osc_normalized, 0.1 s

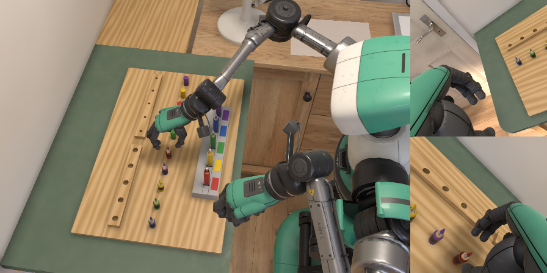R 609 -36 78, 8 2 -100, 98 18 8, 41, tips 15 19 124, 23 74 126, 6 74 125, -10 40 66, -21 39 59. L 381 249 280, 0 -1 -100, -99 -15 1, 42, tips 15 -18 124, 23 -75 125, 6 -75 125, -10 -40 66, -21 -39 59. Base. Camera 387 698 1121, 9 -59 -80, -99 -15 0

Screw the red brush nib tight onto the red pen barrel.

[0.001, -0.001, -0.003, 0.000, 0.000, 0.000, 0.16, 0.000, 0.000, 0.000, 0.000, 0.000, 0.000, 0.000, 0.000, 0.000, 0.000, 0.000, 0.000, 0.000, 0.000, 0.000, 0.000, 0.000, 0.000, 0.000, 0.000, 0.000, 0.13, 0.000, 0.000, 0.000, 0.000, 0.000, 0.000, 0.000, 0.000, 0.000, 0.000, 0.000, 0.000, 0.000, 0.000, 0.000, 0.000, 0.000, 0.000]
